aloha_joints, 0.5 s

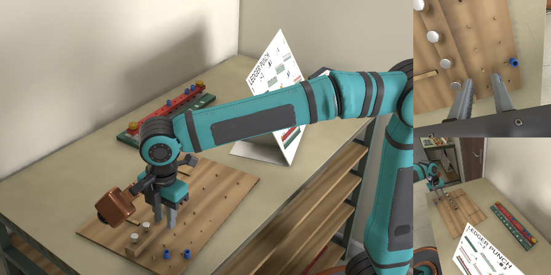R joints -46 -2 105 0 77 -48, 462 410 91, 0 -1 -100, -100 -7 0, 28. Base. Camera -144 1001 878, 53 -65 -55, -78 -63 0
[-0.799, -0.028, 1.825, -0.008, 1.347, -0.838, 0.25, 0.000, 0.000, 0.000]

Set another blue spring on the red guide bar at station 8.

[-0.866, -0.013, 1.871, 0.003, 1.284, -0.773, 0.25, 0.000, 0.000, 0.000]
